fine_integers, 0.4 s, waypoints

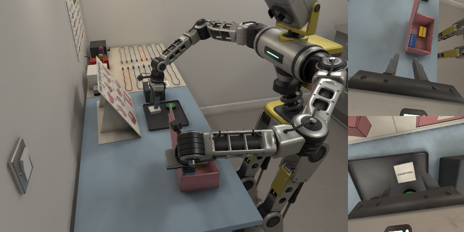R 483 -424 50, 18 0 -98, 3 -100 0, 71. L 541 249 205, -10 -60 -79, -99 15 2, 37. Base. Camera 744 890 789, -23 -82 -52, -96 29 -3
48295,-42418,4997,-31267,-472,-2768,7109,54125,24873,20457,16898,-19424,5568,3700,0,0,0

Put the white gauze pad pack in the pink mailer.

48291,-42474,2291,-31272,-472,-2763,7109,54125,24896,20444,16895,-19422,5566,3700,13,-10,-4
